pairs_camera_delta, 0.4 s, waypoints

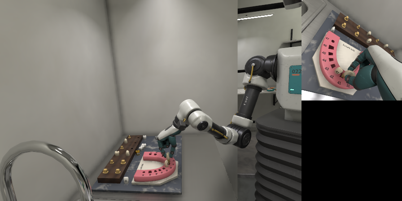R 73 235 785, 10 98 20, -94 2 34, 2, tips 15 34 124, 16 57 126, 7 45 65, -10 42 58, -21 41 53. Base. Camera 486, -9 -98 -19

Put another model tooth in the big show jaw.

position x=-1 y=+5 z=+1 rotation rx=+2.5 ry=+2.2 rz=+0.9 grip=-2 thumb thumb_x=+1 thumb_y=+6 thumb_z=-2 index index_x=+1 index_y=-7 index_z=-2 middle middle_x=+0 middle_y=+0 middle_z=+1 ring ring_x=+0 ring_y=-1 ring_z=+1 little little_x=+0 little_y=+0 little_z=+0 | base forward=+0 left=+0 turn_left=+0.0
